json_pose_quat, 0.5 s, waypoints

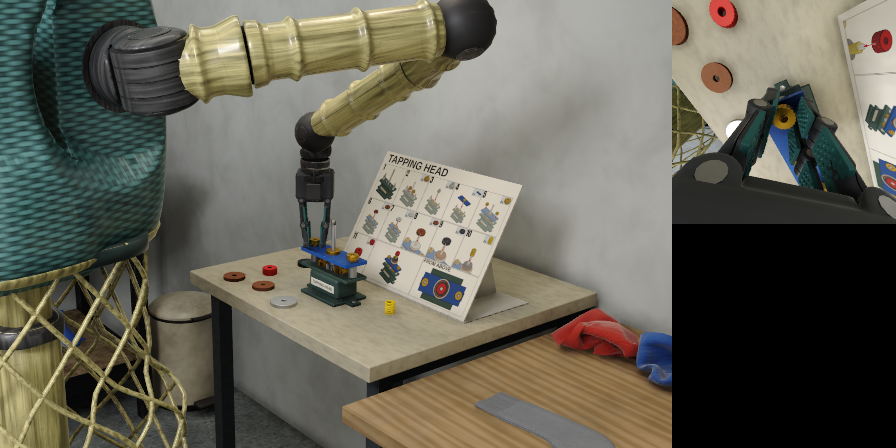R 552 -97 118, 0 0 -100, 66 -75 0, 22. Base. Camera -811 -1478 708, 69 67 -28, 70 -72 1
{"arm": {"position": [0.552, -0.097, 0.118], "rotation": [0.001, 0.936, 0.353, -0.001], "gripper": 0.022}, "base": [0.000, 0.000, 0.000]}

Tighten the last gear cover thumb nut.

{"arm": {"position": [0.552, -0.098, 0.119], "rotation": [0.001, 0.990, -0.138, -0.001], "gripper": 0.000}}
